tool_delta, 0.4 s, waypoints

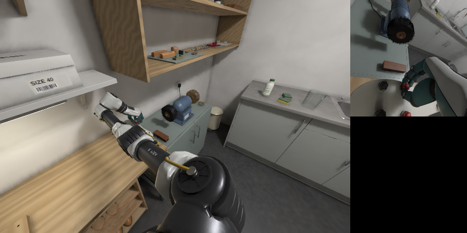R -247 509 623, 1 100 1, 89 -1 45, 10, tips 15 33 124, 24 57 125, 6 58 126, -10 42 56, -22 42 51. Base. Camera 1535, 0 60 80, 100 -1 0

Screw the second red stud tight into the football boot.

R501498500501500496507t500496500i500505500m500505500r500499500l500500500 B500500500
